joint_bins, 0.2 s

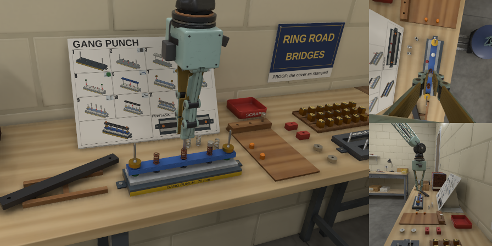R joints -26 43 91 0 45 -64, 795 373 138, 1 0 -100, -100 0 -1, 14. Torso joints 162. Camera 142 645 533, 81 -33 -48, -35 -94 6

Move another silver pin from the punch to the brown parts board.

134 124 125 128 134 122 1 128
